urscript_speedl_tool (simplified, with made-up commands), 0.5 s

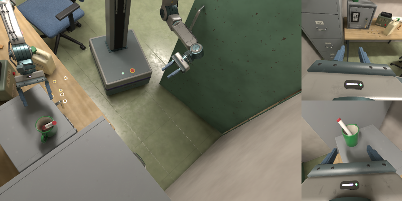R -339 993 391, 31 52 -79, -93 1 -36, 95. L 268 1106 647, -77 38 -51, -55 0 83, 44. Camera 2057, 15 91 39, 99 -16 0

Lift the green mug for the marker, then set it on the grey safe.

halt
